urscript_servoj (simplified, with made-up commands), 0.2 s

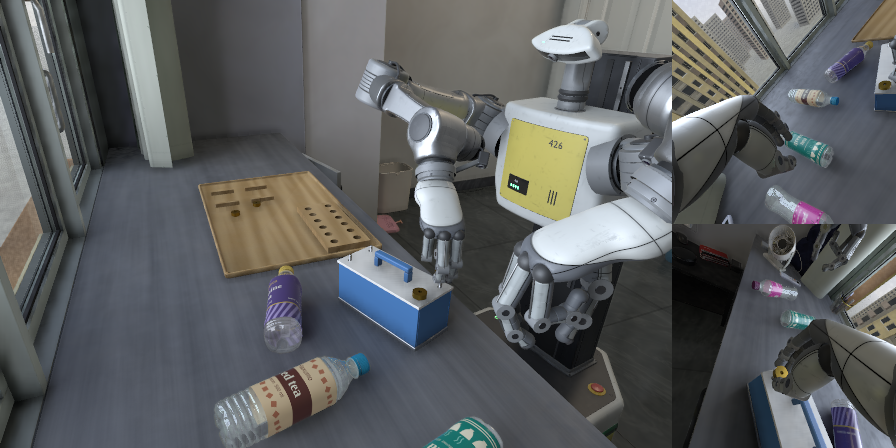R joints 108 24 -84 92 86 -48 38, 611 218 124, 0 -1 -100, 52 85 0, 15, tips 16 34 134, 25 64 135, 6 65 135, -11 46 60. L joints 86 77 -59 71 106 -76 -14, 721 484 232, 0 0 -100, -87 50 0, 24, tips 15 -31 134, 26 -70 135, 7 -71 136, -11 -43 71. Torso joints 481. Base. Camera 1076 702 521, -43 -79 -43, -88 48 0
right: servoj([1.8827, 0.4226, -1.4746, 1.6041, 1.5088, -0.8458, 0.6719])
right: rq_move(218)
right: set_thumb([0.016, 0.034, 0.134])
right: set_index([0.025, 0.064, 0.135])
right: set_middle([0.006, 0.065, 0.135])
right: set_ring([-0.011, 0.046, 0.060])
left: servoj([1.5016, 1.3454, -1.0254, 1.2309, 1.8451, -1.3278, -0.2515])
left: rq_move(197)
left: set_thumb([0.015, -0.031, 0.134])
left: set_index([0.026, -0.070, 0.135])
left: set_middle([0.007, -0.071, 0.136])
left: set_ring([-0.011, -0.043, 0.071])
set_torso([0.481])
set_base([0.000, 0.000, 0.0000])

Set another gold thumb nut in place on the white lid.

right: servoj([1.8822, 0.4229, -1.4895, 1.6111, 1.5006, -0.8316, 0.6828])
right: rq_move(255)
right: set_thumb([0.013, 0.049, 0.130])
right: set_index([0.024, 0.056, 0.132])
right: set_middle([0.006, 0.059, 0.133])
left: servoj([1.5004, 1.3461, -1.0254, 1.2324, 1.8452, -1.3266, -0.2513])
left: set_middle([0.007, -0.070, 0.136])
set_base([0.000, 0.000, -0.0002])
